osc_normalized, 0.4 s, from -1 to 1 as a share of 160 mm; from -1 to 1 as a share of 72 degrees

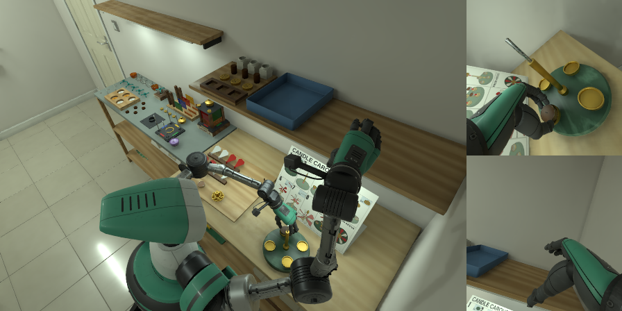R 465 -303 676, 63 44 -64, 73 -5 68, 96, tips 15 -12 123, 21 106 124, 4 106 125, -13 107 122, -28 104 102. L 485 -139 58, 3 0 -100, -17 99 -1, 32, tips 15 -23 124, 24 -70 125, 6 -70 125, -10 -43 56, -22 -42 51. Base. Camera -23 -514 1133, 43 58 -70, 75 -66 -9

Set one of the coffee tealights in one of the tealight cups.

[0.000, 0.000, 0.000, 0.000, 0.000, 0.000, -1.00, 0.000, 0.000, 0.000, 0.000, 0.000, 0.000, 0.000, 0.000, 0.000, 0.000, 0.000, 0.000, 0.000, 0.000, 0.000, -0.001, 0.003, -0.006, 0.000, 0.000, 0.000, 0.65, 0.000, 0.000, 0.000, 0.000, 0.000, 0.000, 0.000, 0.000, 0.000, 0.000, 0.000, 0.000, 0.000, 0.000, 0.000, 0.000, 0.000, 0.000]
